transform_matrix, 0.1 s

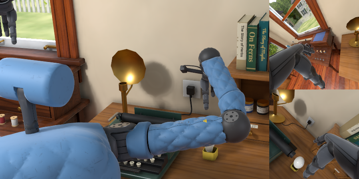R 323 -649 238, 0 0 -100, 82 -57 0, 96, tips 17 -13 122, 29 106 123, 6 107 125, -13 40 67. L 497 -12 535, 0 0 -100, -100 0 0, 96, tips 17 13 122, 29 -106 123, 6 -107 125, -18 -107 121. Camera -1012 70 911, 88 -29 -38, -34 -94 -6
right matrix: 0.571 0.821 -0.002 0.323 0.821 -0.571 0.004 -0.649 0.002 -0.004 -1.000 0.238; gripper: 0.096; thumb: 0.017 -0.013 0.122; index: 0.029 0.106 0.123; middle: 0.006 0.107 0.125; ring: -0.013 0.040 0.067
left matrix: 0.000 -1.000 -0.002 0.497 -1.000 0.000 0.002 -0.012 -0.002 0.002 -1.000 0.535; gripper: 0.096; thumb: 0.017 0.013 0.122; index: 0.029 -0.106 0.123; middle: 0.006 -0.107 0.125; ring: -0.018 -0.107 0.121

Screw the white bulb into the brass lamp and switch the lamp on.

right matrix: 0.641 0.768 -0.004 0.319 0.768 -0.641 -0.004 -0.656 -0.006 -0.001 -1.000 0.196; index: 0.029 0.106 0.124
left matrix: 0.000 -1.000 -0.001 0.498 -1.000 0.000 0.001 -0.012 -0.001 0.001 -1.000 0.534
